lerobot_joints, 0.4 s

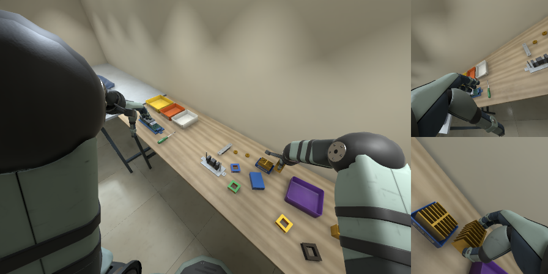R joints 117 3 3 82 21 -1 22, 629 -280 88, 0 0 -100, 86 -51 0, 45, tips 12 10 105, 20 68 105, 5 68 105, -9 36 48. L joints 161 -17 -54 113 -55 -20 -2, 461 321 379, 0 0 -100, -100 0 0, 81, tips 13 10 103, 18 -89 104, 3 -89 105, -11 -90 102. Torso joints 746. Base. Camera 136 17 684, 71 15 -69, 21 -98 0
{"right_j1.pos": 117.0, "right_j2.pos": 3.2, "right_j3.pos": 3.2, "right_j4.pos": 81.8, "right_j5.pos": 20.7, "right_j6.pos": -1.0, "right_j7.pos": 21.6, "right_grip.pos": 56, "right_thumb_x.pos": 12.4, "right_thumb_y.pos": 10.2, "right_thumb_z.pos": 104.5, "right_index_x.pos": 19.7, "right_index_y.pos": 67.9, "right_index_z.pos": 105.2, "right_middle_x.pos": 4.8, "right_middle_y.pos": 68.2, "right_middle_z.pos": 105.0, "right_ring_x.pos": -8.8, "right_ring_y.pos": 35.5, "right_ring_z.pos": 47.6, "left_j1.pos": 160.5, "left_j2.pos": -17.0, "left_j3.pos": -53.8, "left_j4.pos": 113.3, "left_j5.pos": -54.9, "left_j6.pos": -19.9, "left_j7.pos": -2.2, "left_grip.pos": 100, "left_thumb_x.pos": 12.6, "left_thumb_y.pos": 10.3, "left_thumb_z.pos": 103.3, "left_index_x.pos": 17.7, "left_index_y.pos": -89.0, "left_index_z.pos": 104.3, "left_middle_x.pos": 3.4, "left_middle_y.pos": -89.5, "left_middle_z.pos": 105.3, "left_ring_x.pos": -10.5, "left_ring_y.pos": -90.1, "left_ring_z.pos": 102.1, "t1.pos": 746.0, "forward.pos": 0.0, "left.pos": 0.0, "turn_left.pos": 0.0}

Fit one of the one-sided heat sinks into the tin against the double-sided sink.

{"right_j1.pos": 114.2, "right_j2.pos": 1.5, "right_j3.pos": 4.4, "right_j4.pos": 78.4, "right_j5.pos": 21.6, "right_j6.pos": -2.2, "right_j7.pos": 22.8, "right_grip.pos": 38, "right_thumb_x.pos": 14.7, "right_thumb_y.pos": 40.1, "right_thumb_z.pos": 97.2, "right_index_x.pos": 18.7, "right_index_y.pos": 52.3, "right_index_z.pos": 102.4, "right_middle_x.pos": 4.4, "right_middle_y.pos": 53.5, "right_middle_z.pos": 101.1, "right_ring_x.pos": -8.8, "right_ring_y.pos": 35.6, "right_ring_z.pos": 47.5, "left_j1.pos": 160.6, "left_j2.pos": -17.0, "left_j3.pos": -53.9, "left_j4.pos": 113.3, "left_j5.pos": -54.9, "left_j6.pos": -19.9, "left_j7.pos": -2.2, "left_grip.pos": 100, "left_thumb_x.pos": 12.6, "left_thumb_y.pos": 10.3, "left_thumb_z.pos": 103.3, "left_index_x.pos": 17.7, "left_index_y.pos": -89.0, "left_index_z.pos": 104.3, "left_middle_x.pos": 3.4, "left_middle_y.pos": -89.5, "left_middle_z.pos": 105.3, "left_ring_x.pos": -10.5, "left_ring_y.pos": -90.1, "left_ring_z.pos": 102.1, "t1.pos": 746.1, "forward.pos": 0.0, "left.pos": 0.0, "turn_left.pos": 0.0}
